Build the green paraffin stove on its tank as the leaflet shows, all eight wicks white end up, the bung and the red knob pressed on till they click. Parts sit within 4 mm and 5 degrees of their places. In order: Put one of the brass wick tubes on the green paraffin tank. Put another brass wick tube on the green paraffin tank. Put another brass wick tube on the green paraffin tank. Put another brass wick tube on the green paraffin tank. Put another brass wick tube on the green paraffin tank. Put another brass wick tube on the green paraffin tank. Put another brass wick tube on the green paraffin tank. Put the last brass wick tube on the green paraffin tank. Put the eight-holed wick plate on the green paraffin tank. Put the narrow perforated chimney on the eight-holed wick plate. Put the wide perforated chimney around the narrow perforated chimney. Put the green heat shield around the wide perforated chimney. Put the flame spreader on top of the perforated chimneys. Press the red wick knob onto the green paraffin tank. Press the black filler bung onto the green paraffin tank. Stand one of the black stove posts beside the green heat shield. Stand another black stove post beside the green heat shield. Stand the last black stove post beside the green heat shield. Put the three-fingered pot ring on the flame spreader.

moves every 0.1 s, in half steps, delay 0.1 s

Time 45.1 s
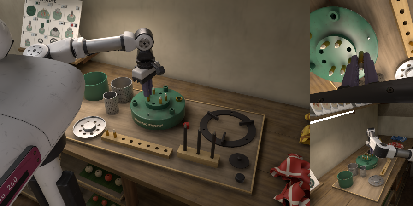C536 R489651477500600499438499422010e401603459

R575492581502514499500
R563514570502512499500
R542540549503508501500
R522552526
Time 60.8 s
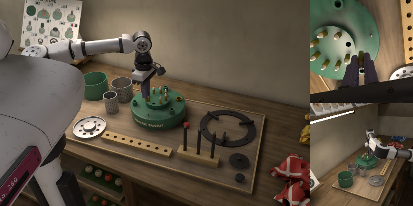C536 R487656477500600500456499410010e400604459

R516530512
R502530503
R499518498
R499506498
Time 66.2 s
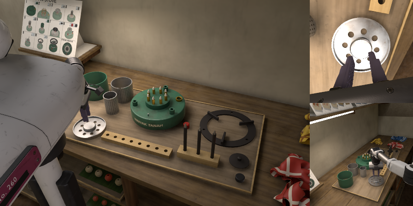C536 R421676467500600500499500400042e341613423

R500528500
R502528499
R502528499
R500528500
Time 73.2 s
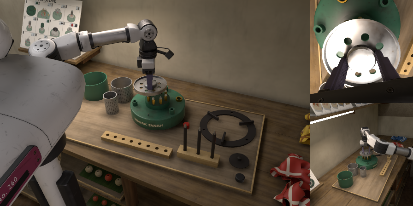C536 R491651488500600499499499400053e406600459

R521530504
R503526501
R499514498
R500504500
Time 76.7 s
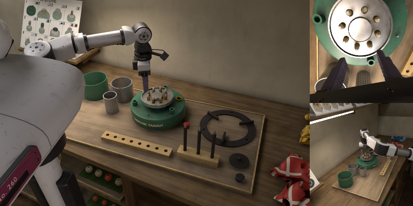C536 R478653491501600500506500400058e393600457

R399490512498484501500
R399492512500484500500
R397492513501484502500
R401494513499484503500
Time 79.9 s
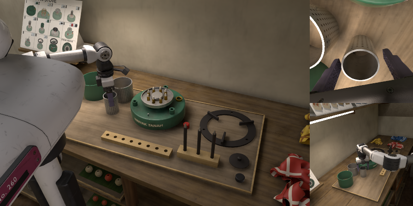C536 R442673496500600500524500403077e366609447

R500500500500500500460
R500500500500500500490
R500496500500500500490
R500490500500500500490
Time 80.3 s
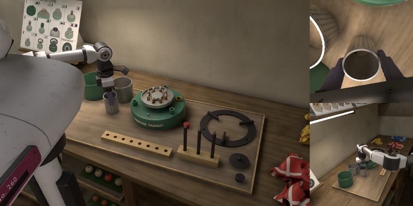C536 R442673496500600500524500403060e366609447

R500480500
R498468501
R509452499
R527434498
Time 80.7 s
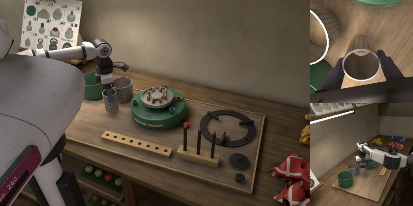C536 R442668496500600500524500403060e366607446

R548426495
R568428493
R580436491
R586440489
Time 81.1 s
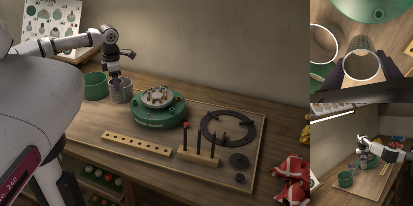C536 R455652494500600500524500403060e376598450

R588442488500498500500
R588444488
R589446490
R591448489
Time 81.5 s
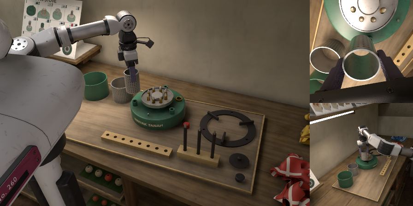C536 R474640492500600500525500403060e392593454

R591456489
R584472489
R568496490
R547524494
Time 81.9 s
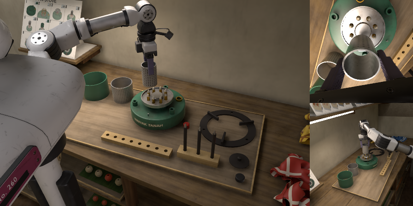C536 R491634489500600500525500403060e408591456

R526540497
R509542499
R500530500
R498516501
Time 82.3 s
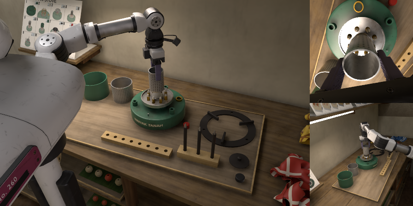C536 R494642489500600500525500403060e410594457

R500504500
hold
hold
R501506497
R501514497
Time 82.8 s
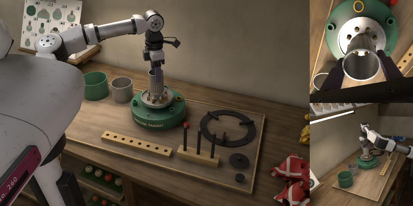C536 R494643489500600500525500403060e409594457

R501522497
R500528500
R500530500
R500528500
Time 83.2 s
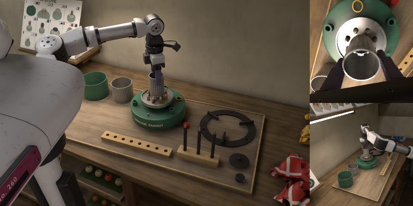C536 R494648489500600500525500403060e409597458

R500520500
R500512500
hold
hold
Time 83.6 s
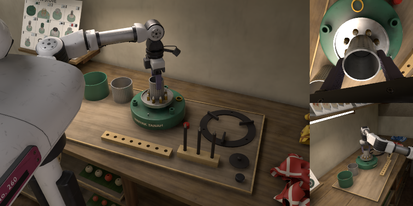C536 R494651489500600500525500403060e409598459

hold
R500500500500500500540
R500500500500500500540
R500500500500500500540
R500500500500500500540
R500500500500500500540
R500500500500500500537
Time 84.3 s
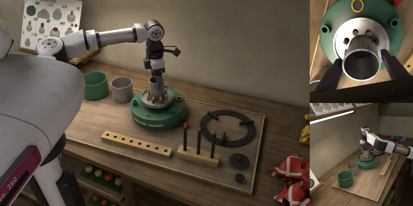C536 R494651489500600500525500403087e409598459

hold
hold
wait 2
R500494500
R500482500
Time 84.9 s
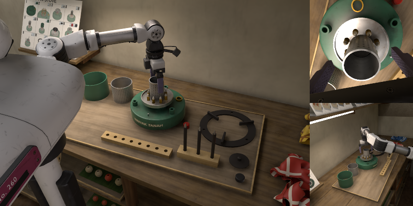C536 R494651489500600500525500403110e409598459

R500468500
R500456500
R494448506
R481446515
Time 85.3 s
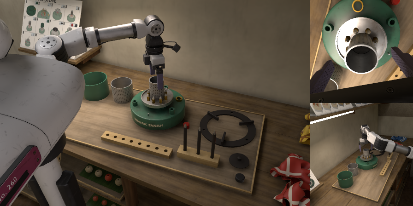C536 R494644489501600500525500403110e409594457

R458462531
R436490549
R421516559
R416536562
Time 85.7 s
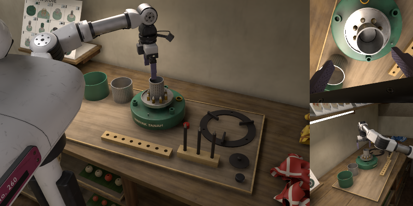C536 R486638495501600500525500403110e405593456

R416544562
R415548565
R417550564
R418552561
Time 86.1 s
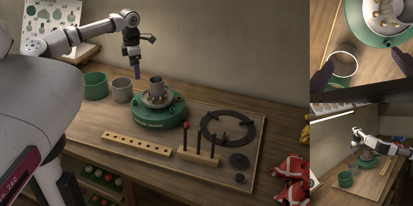C536 R467648510501600500525500403110e393600457

R427552554
R443552542
R465546527501502502500
R484538512
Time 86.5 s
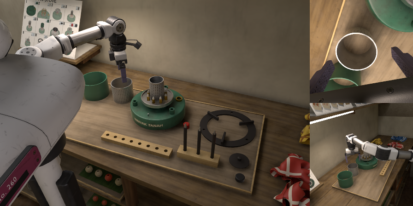C536 R453658520501600500525500403110e388606457

R497526502
R500514500
hold
R500502500
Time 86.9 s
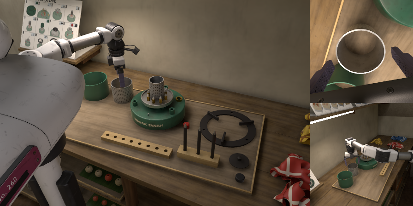C536 R452663521500600500524500403110e387608458

hold
R500500500
hold
R500504500
R503512501
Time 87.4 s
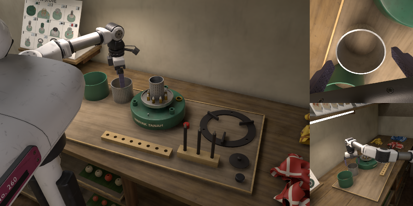C536 R452663521500600500524500403110e387608458

R503522501
R501528502
R500532500
R500534500
